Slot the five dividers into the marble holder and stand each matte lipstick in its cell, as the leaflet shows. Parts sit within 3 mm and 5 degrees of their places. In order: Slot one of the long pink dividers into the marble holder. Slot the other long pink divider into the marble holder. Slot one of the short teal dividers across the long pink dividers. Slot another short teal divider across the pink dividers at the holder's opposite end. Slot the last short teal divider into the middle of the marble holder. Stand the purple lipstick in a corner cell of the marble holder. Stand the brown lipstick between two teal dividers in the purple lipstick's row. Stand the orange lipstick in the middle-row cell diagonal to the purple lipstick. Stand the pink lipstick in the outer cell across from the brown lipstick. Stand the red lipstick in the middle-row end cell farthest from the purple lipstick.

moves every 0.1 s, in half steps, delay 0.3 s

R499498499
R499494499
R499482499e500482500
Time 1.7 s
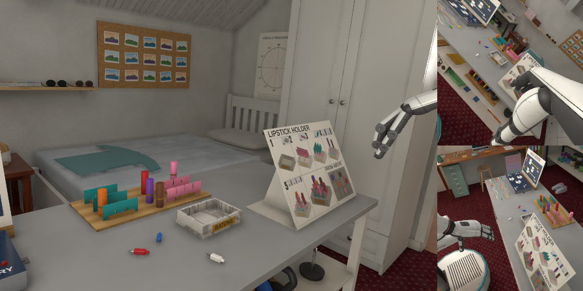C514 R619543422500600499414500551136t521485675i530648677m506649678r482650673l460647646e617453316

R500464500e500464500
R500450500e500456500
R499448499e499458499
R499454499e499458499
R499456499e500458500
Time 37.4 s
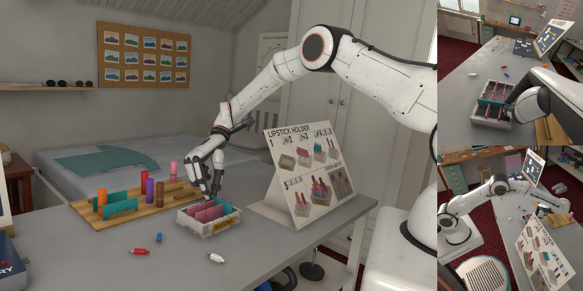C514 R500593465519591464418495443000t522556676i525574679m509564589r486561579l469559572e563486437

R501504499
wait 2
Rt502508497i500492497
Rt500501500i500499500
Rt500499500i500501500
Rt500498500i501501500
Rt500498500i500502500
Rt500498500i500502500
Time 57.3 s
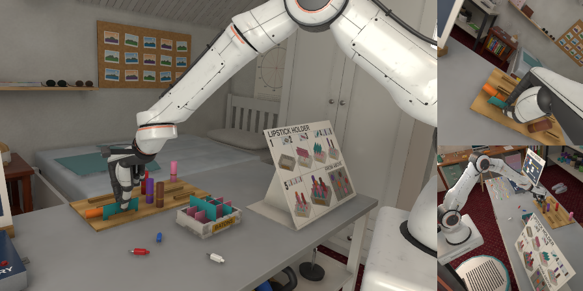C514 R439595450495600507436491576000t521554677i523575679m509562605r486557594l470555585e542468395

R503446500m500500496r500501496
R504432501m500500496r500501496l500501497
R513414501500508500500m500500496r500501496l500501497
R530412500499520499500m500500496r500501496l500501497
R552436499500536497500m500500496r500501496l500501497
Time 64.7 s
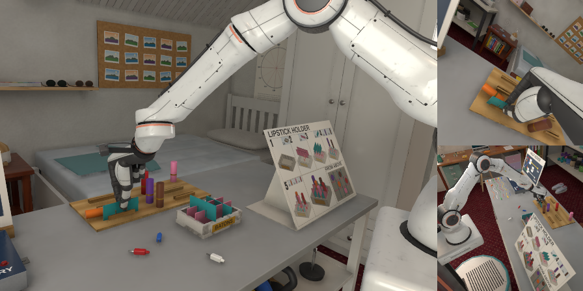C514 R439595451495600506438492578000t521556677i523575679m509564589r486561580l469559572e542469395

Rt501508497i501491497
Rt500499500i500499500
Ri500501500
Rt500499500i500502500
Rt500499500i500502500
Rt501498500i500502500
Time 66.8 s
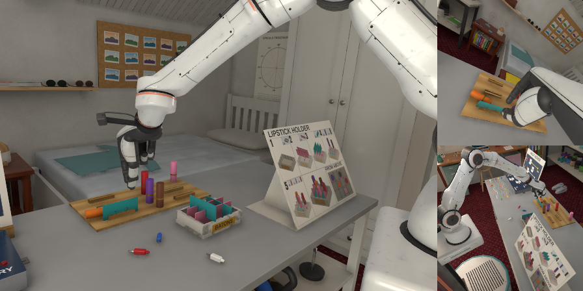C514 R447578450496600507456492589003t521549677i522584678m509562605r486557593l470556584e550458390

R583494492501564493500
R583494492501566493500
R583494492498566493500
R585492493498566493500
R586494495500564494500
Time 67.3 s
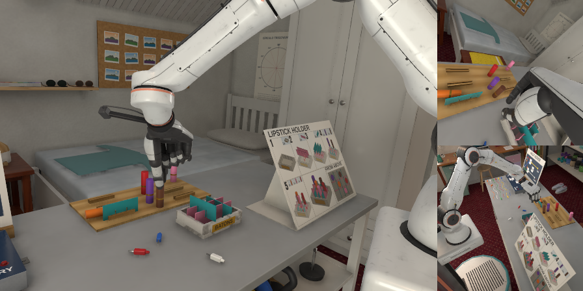C514 R469576448503600507514492599003t521549677i522584678m509562605r486557593l470556584e551456386

R576494494500558494500
R561496496500546494500
R537498498500530494500
R520500499
hold
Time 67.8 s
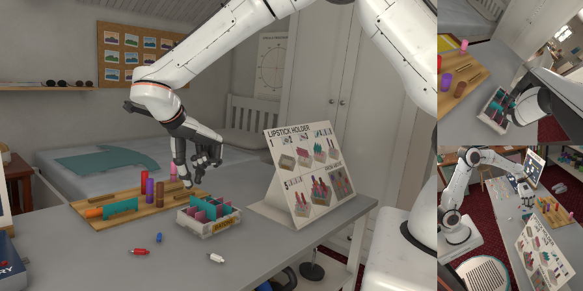C514 R491573446508600504566492575003t521549677i522584678m509562605r486557593l470556584e551457388

hold
hold
hold
R503512503499502501500
R503526503
R504540501499502501500
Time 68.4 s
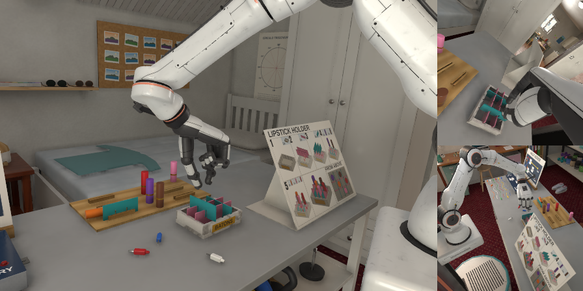C514 R496573445511599502575490565003t521549677i522584678m509562605r486557593l470556584e550458390

R504546498499502501500
R504542498499502501500
R504532498t500503500i500498500
R504524498t500506500i500496501
R503520500
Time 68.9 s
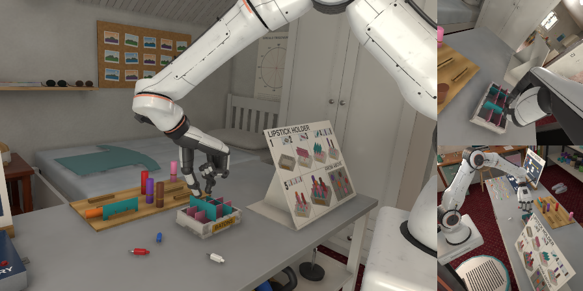C514 R496580446511599501576491564003t521549677i522584678m509562605r486557593l470556584e547461391

R503514500t500505500i501495500
Rt500505500i501493500
Rt500505500i501493500
Rt500503498i500496498m500500499
Rt501508496i501492496m500500496r500500497l500500497
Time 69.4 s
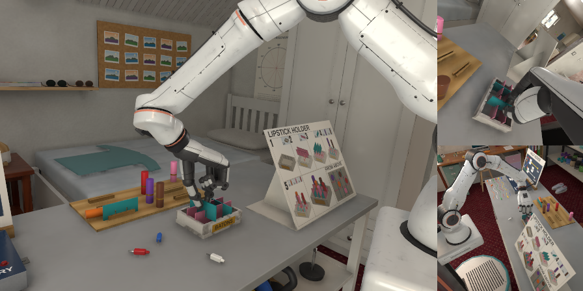C514 R496589445510599501576492564000t521555677i523580679m509562605r486557593l470556584e545464392

Rt502514494i503487494m500499495r500500496l501500496
Ri503486494m500500495r500500496
R499496501501500496500m500500495r500500496l501501496
R494494500503502494500m500500496r500500496
R493494502503502494500i501487495m500500496r500500496l501501497
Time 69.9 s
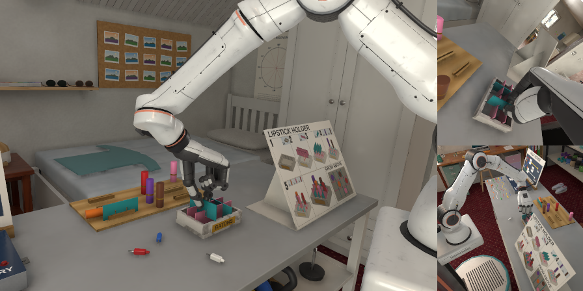C514 R496589445510599501576492564000t521557676i523576678m509562602r486557591l470556582e545464392

R497496503m500500496r500501496l500501497
R497498506
R499500507m500500496r499501496l500501497
R500504503m500500496l500501497
R503506500
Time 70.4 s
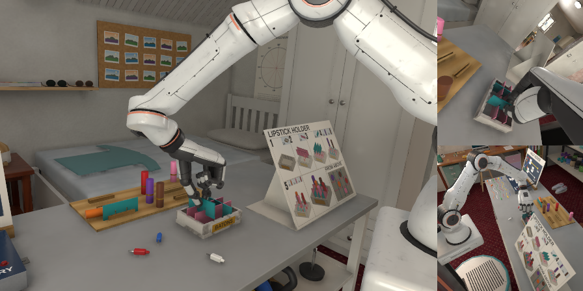C514 R495588446514599502577488563000t522558676i523576678m509562595r486557585l470557577e543467392

R504508498501498501500m500501497r500502498l500501498
R506508497502498504500
R506508497503500506500
R507512495504500504500m500501499r499502499
R501498499500500500500
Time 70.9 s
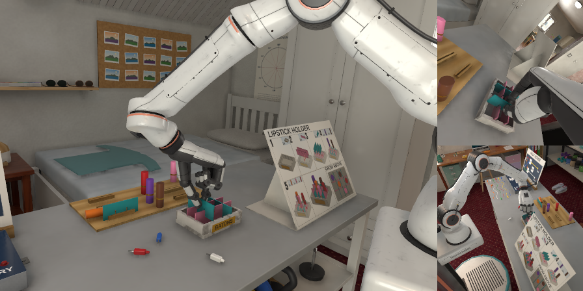C514 R495589446514599502576488563000t522558676i523576678m509563590r486558581l469559573e542467393

hold
hold
hold
hold
hold
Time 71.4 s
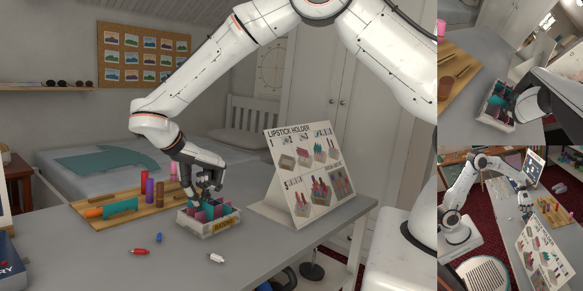C514 R495589446512599504576489563000t521558676i523576678m509564589r485561580l469559572e543466392

R503498500501500501500
R504496498
R506496497501500501500
R507496495
R507498495
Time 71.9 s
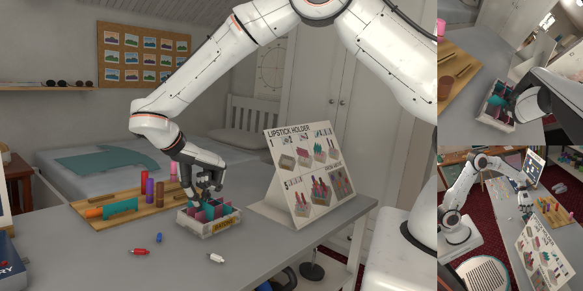C514 R495589446511599504577489563000t522558676i523576678m509564589r485561580l469559572e543466392

hold
hold
R503498500
hold
hold
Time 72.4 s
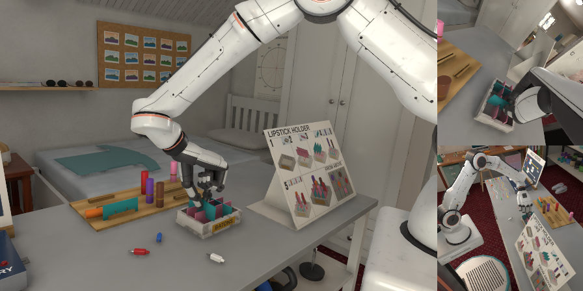C514 R496589445511599505577489563000t522558676i523576678m509564589r485561580l469559572e544465391

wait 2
R503500500
R503504500
R503506500
R501508499499500499500
R500508500497500497500
R501508501496500496500
R500508503496500496500
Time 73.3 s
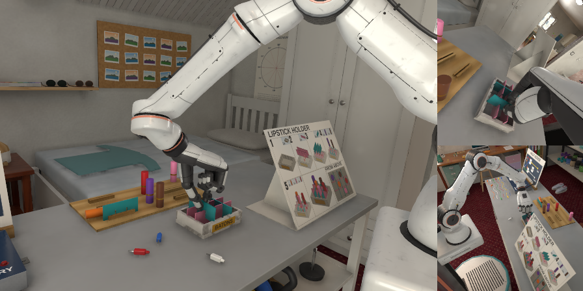C514 R496590445511599505577489563000t522558676i523576678m509564589r485561580l469559572e543465392

R501510501
R501510501499500499500
R501508501499500499500
R503508500
R503510500
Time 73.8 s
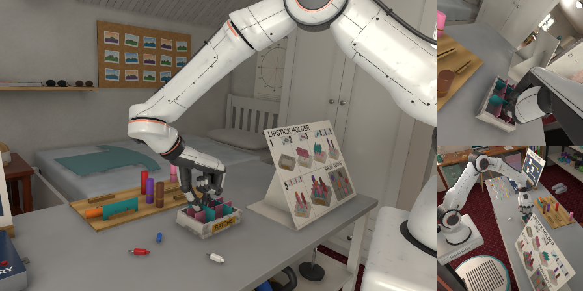C514 R495592445514599502576488564000t522558676i523576678m509564589r485561580l469559572e541469393

R503508500
hold
hold
Rt500508498i501492498
Rt500501500i500499500
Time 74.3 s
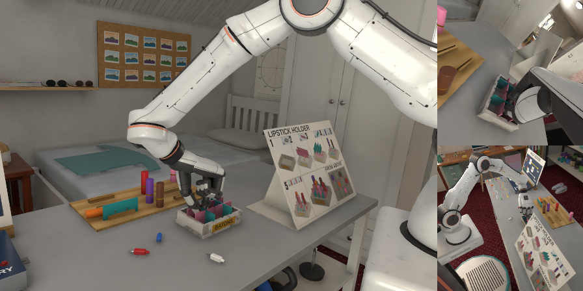C514 R495595446515599501576488564000t522558676i523576678m509564589r485561580l469559572e540470393

Rt500499500i500501500
Rt500499499i500501499
Rt500498499i500502499
Rt500498500i499503500
Rt500496500i499504500
Rm500500501r500500501l500500501
Rt500497500i499503500m500500503r500498506l500500504
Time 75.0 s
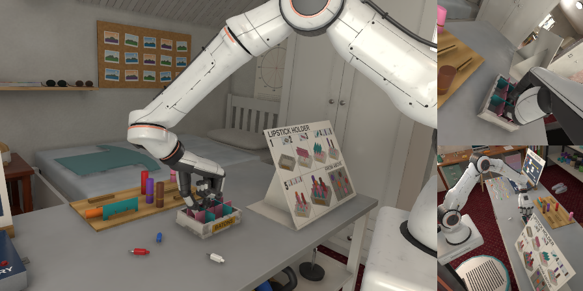C514 R495595446515599501576488564000t521555675i523578677m509564589r485561580l469559572e540470393

Rt500497501m500498510r501498505l501496507
R500492500i500502501m499499506r501498509l500498505
R500480500m499499510r500499507l501497507
R503462500m499501505r500499507l501499506
R503444500m500501505r499500503l501498504
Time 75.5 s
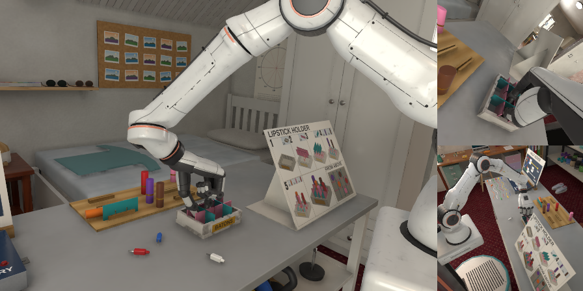C514 R495595446515599501576488564001t521550676i522583678m510563595r486559585l469557578e540470393

R494434500500494500500m500500503r500499502l501500502
R476438503500478500500
R455454505499462501500t500499500m500499502r500500501
R439476504500450503500m500499502r500500501
R432494506500442503500
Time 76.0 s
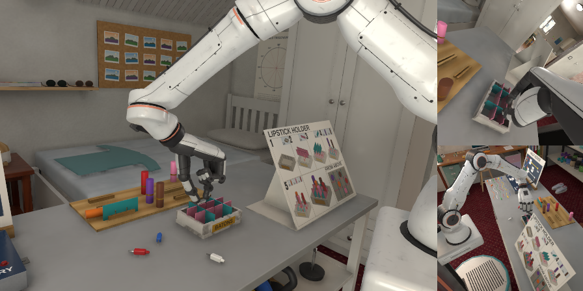C514 R494583446514599502574488567003t521549676i523584678m509563603r486557593l470555584e544465392

R429500506499440504500
R429498506499440507500
R429498506499440507500
R429498506499438507500
R428498508499438507500
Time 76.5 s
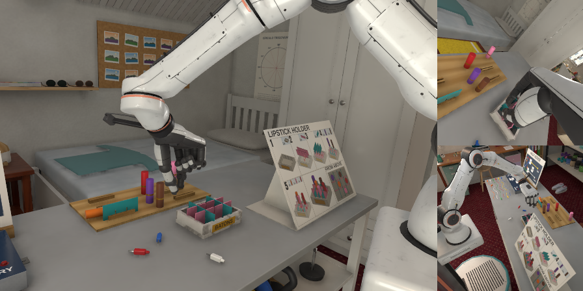C514 R476578448511599506533491594003t521548676i523584678m509562605r486557594l470555584e546461387

R431498507500440508500
R431498507500440508500
R430498509499438507500
R431498510498440509500
R438500509498446509500
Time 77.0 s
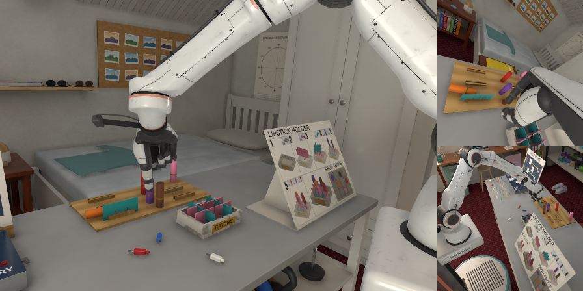C514 R458578449504600509484492598003t521548676i523584678m509562605r486557594l470555584e548459388

R459504506499464507500
R478506504500480506500
R490504502
R499500501499498504500
hold
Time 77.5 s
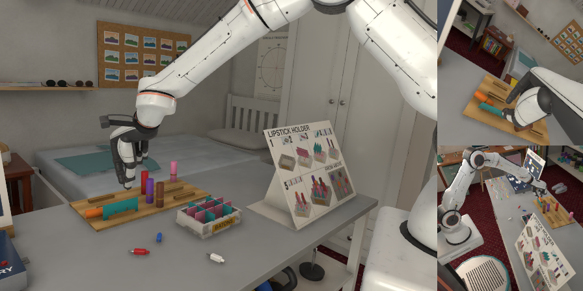C514 R441579451496600507438492578003t521548676i523584678m509562605r486557594l470555584e548460393

hold
R501512499
R500526500
R500542500
R503548500
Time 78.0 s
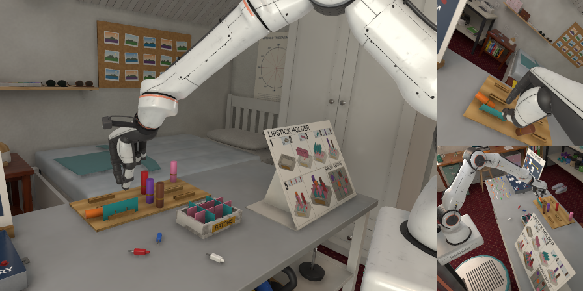C514 R440580451494600507436491577003t521548676i523584678m509562605r486557594l470555584e548461393

R504546498
R503534500500500500500t500503500i500497500
R501526501t500505500i500495500
R501522501i500494500
R503512500t500504500i500494500
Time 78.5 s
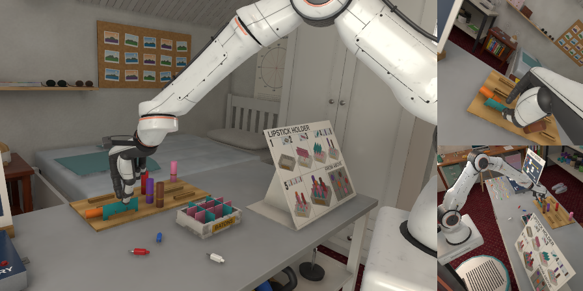C514 R440592451494600507436491577003t521548676i523584678m509562605r486557594l470555584e544466395

Rt500504500i501494500
R501496499t500504500
Rt500502500i500498499
Rt501505498i501493497m500500499r500500499l500500499
Rt501510496i502488495m500500496r500500496l500500497
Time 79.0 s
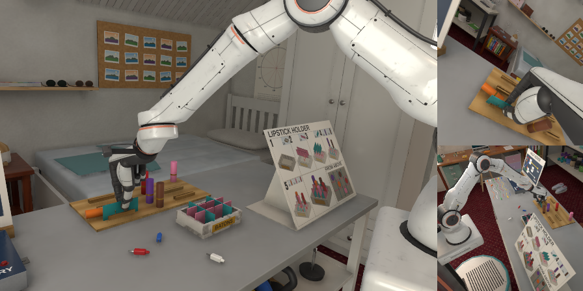C514 R440596451494600507437491577000t521554677i523577679m509562605r486557594l470555584e542468396

R503496500t502515494i503483494m500500495l501500496
R503482500i503485495m500500495r500500496l501501496
R503466500t501514495m500500495r500500496l501501496
R503446500m500500496r500500496
R504432501500502500500m500500496r500501496l500501497
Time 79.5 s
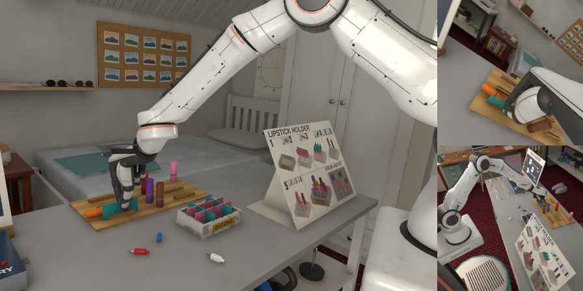C514 R440595451494600507437491577000t521556676i524574678m509562601r486557590l470556581e542468396

R513414501500508500500m500500496r500501496l500501497
R525410499499518499500
R550434499500536497500m500500496r499501496l500501497
R574466499500552494500
R584490500500560494500t502514496m500501497r499501497l500501498
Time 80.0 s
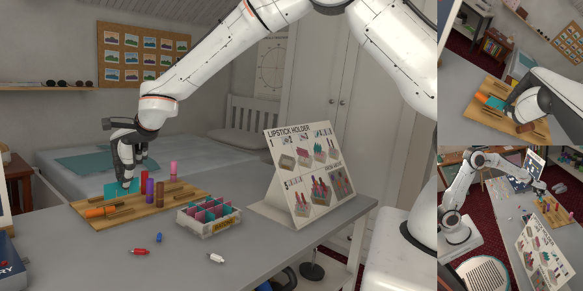C514 R441578451494600507440491579000t522556676i525574678m509562594r486558584l470557576e548461393

R586498500500562494500
R586500500500562494500m500502498r500502498l500501499
R585500502501562493500
R585500502501562493500
R585502502501562493500
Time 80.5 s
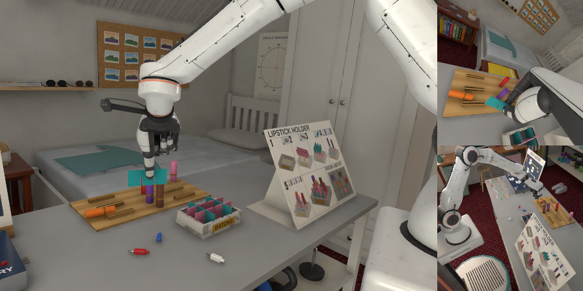C514 R461571451500600508485492599000t522556676i525574678m509563590r486559580l469559573e554454388

R585500502500562492500
R587500503500564492500
R588502502500564494500
R585506502500560494500
R572520504500550494500
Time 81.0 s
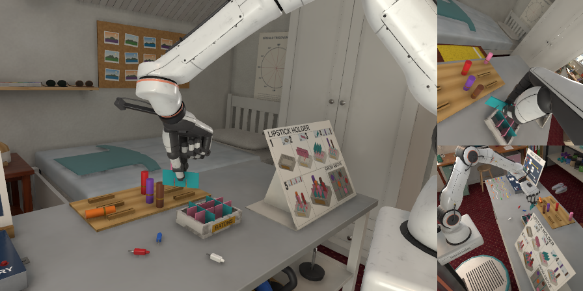C514 R483571451508600506540491591000t522556676i525574678m509564589r486560579l469560572e553454387

R551538503500538494500
R530544503500522494500
R513536501
R506520500
hold
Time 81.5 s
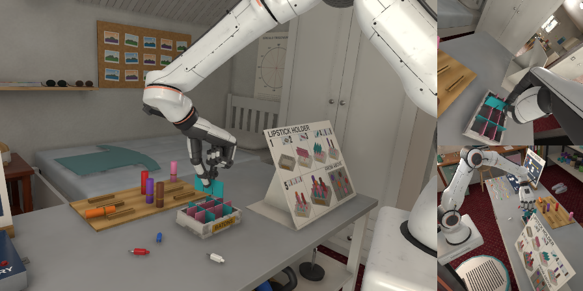C514 R501576452512599502576490565000t522556676i525574678m509564589r486560579l469560572e552457392

hold
hold
R501498501500502500500
R503502500500504500500
R501504499501506499500
R501504499503506497500
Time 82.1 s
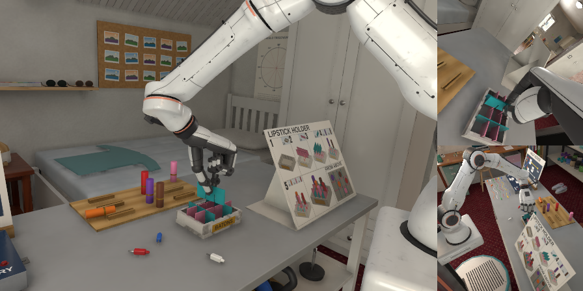C514 R502580452513599502576489564000t522556676i525574678m509564589r486560579l469560572e549460394

R503504500
Rt503514495r500501500
R503504500
R503506500
R503510500
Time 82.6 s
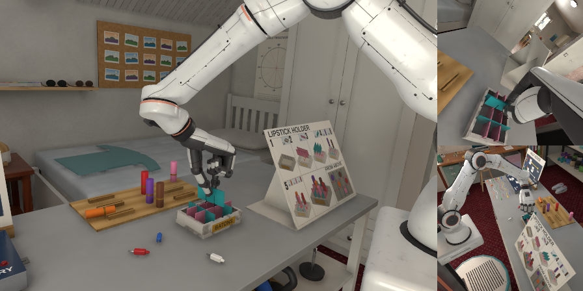C514 R502582452515599502579487560000t522556676i525574678m509564589r486560579l469560572e547462394

R501510499
R501510499
R503508500
R503508500
R503510500
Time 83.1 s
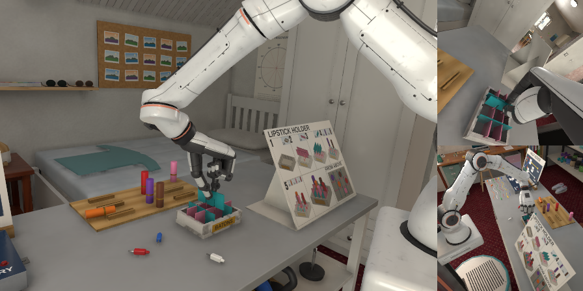C514 R502584451515599502579487560000t522556676i525574678m509564589r486561580l469560573e547463395

R501510499
R503508500
R501506501
R500504503
R499504501
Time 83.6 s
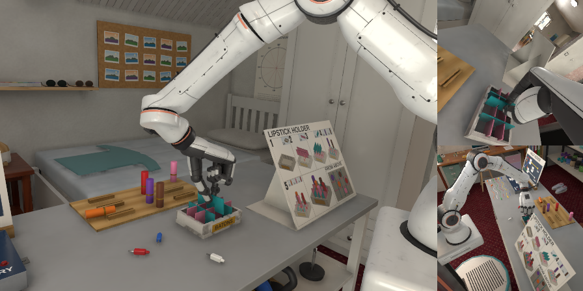C514 R502587451515599502579487560000t522556676i525574678m509564589r486561580l469560572e545465395

R501504501
R503506500501500501500
R504508498503500503500
R504510496504500504500
R506508497503500506500
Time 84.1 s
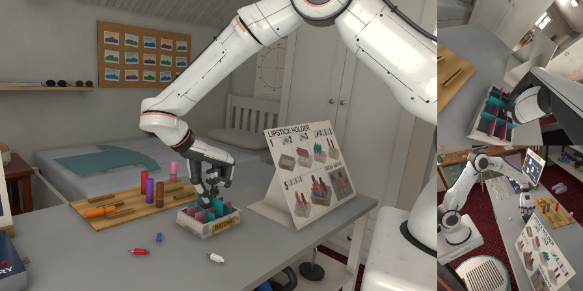C514 R502589452515599502579487560000t522556676i525574678m509564589r486561580l469560573e545466396

R506508497503500506500
R506508497504500504500
R504510496504502504500
R501510499
R503508500
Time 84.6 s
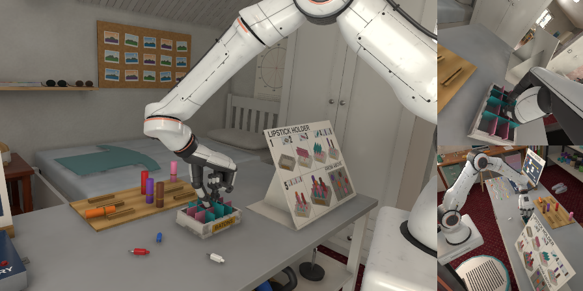C514 R502592451511599506579488560000t522556676i525574678m509564589r486561580l469560573e545465395

R503508500
R503506500
hold
hold
Rt503511496i501490496
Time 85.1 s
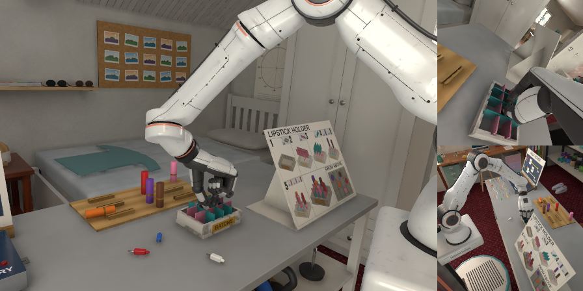C514 R502595451510599507580488559000t522556676i525574678m509564589r486561580l469560573e544466395

Rt501504499i500496499
Rt500499500i500501500
Rt500499500i500501500
Rt500498500i500502500
Rt500498500i500502500
Rt500498500i500503500
Ri500502500
Ri499503500m500500503r500499502l500499502
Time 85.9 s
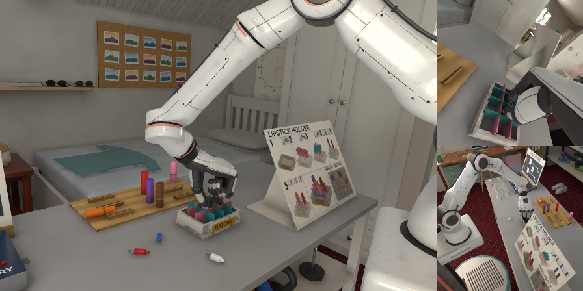C514 R502595451510599507580488559000t522554676i524576679m509564589r486561580l469560573e544466395

hold
Rr500499502
Rm500499501
Ri500501500
hold
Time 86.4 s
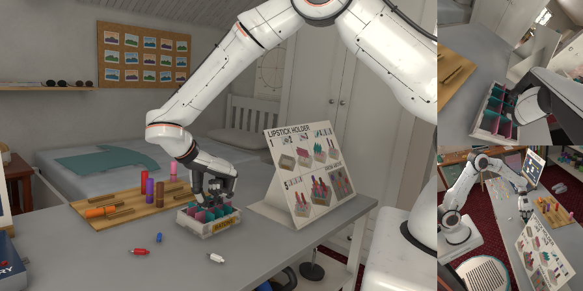C514 R502595451510599507580488559000t522552676i524579678m509564591r486560581l468559574e544466395

Ri500502500
hold
Ri500501500
hold
R503494500
R503490500
R501484499
R501482499t500501500
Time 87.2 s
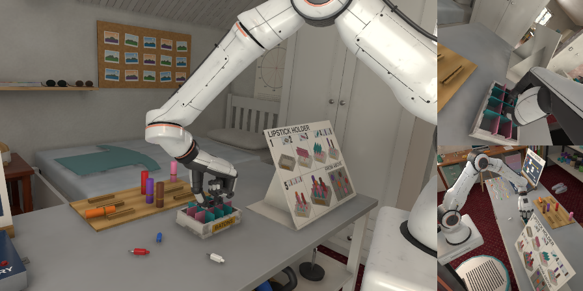C514 R502595451510599507580488559000t522552676i524581678m509563592r486559582l468559574e544466395

R501478501
R501480501
R503486500m500500503r500499503l501499503
Ri499500500m500499507r500500505l501498505
Rm500500506r500499505l500500505
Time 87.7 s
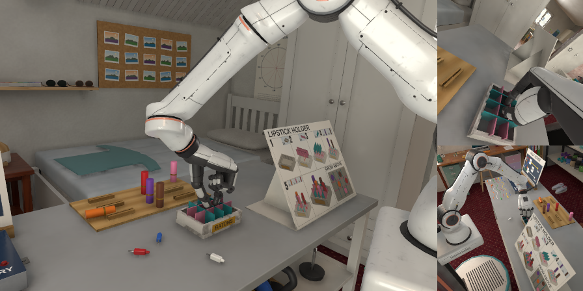C514 R502590451510599507580488559000t522553676i524581678m509563592r486559582l468559574e546464394

Rm500502505l500501504
R501496501m500500503r500500503l501500502
R501484501m500500503r500500503l501500502
R500468500t499496500i499503500m500500503
R499452501500498500500t500490500i499509500m500500503r499500503l500499502
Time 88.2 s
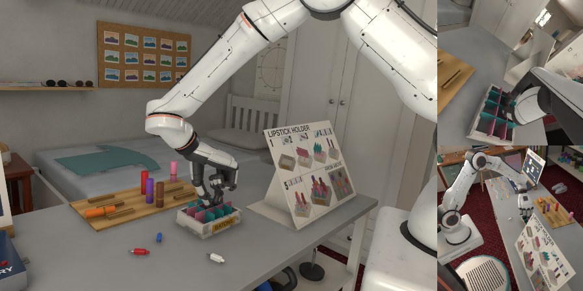C514 R502589451510599507580488559000t522553676i523581678m509563599r486558587l469558580e546463394

R489446506500494500500t500486500i499514500r499500503
R456462525499482501500m500499502
R421486542497468503500i499507500r500499502l501499501
R402500554496460502500m500499501
R394500557496458504500l501499501
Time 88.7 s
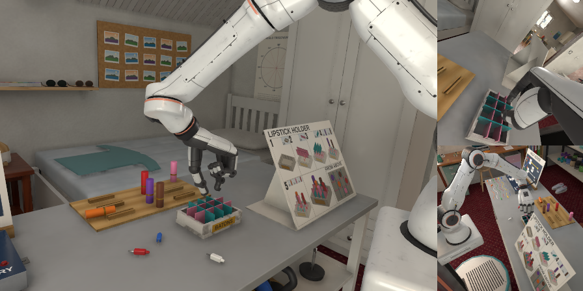C514 R500579452509599507578488562014t522542676i522591678m509563604r485558592l469557583e550459393

R392500559497458506500
R394500557497458506500
R403500553497460506500
R417500546497466506500
R441500535500474506500
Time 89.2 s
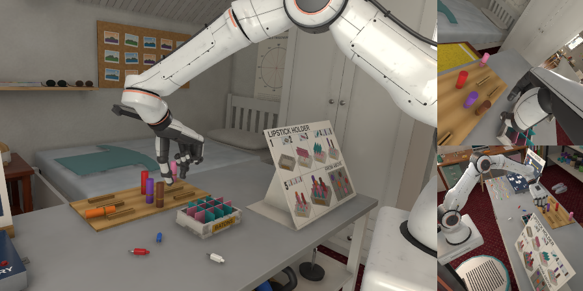C514 R475579465506600505554492584019t522538676i521595678m509562605r486557594l470555584e543469397

R461500522500484506500
R482498511500492506500
hold
hold
hold
